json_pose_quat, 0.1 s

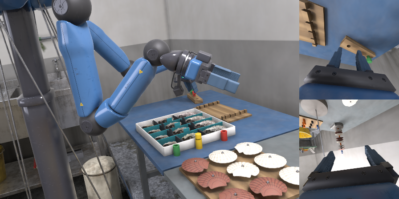R 459 -452 327, 77 -47 -43, 52 85 0, 94. L 669 426 88, 35 14 -93, -33 94 2, 44. Base. Camera 104 -1099 501, 18 95 -26, 97 -22 -13
{"right": {"position": [0.459, -0.452, 0.327], "rotation": [0.516, 0.231, 0.812, -0.145], "gripper": 0.094}, "left": {"position": [0.669, 0.426, 0.088], "rotation": [0.188, -0.164, 0.967, 0.041], "gripper": 0.044}, "base": [0.000, 0.000, 0.000]}

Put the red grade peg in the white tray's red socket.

{"left": {"position": [0.687, 0.471, 0.089], "rotation": [0.198, -0.194, 0.960, 0.045]}}
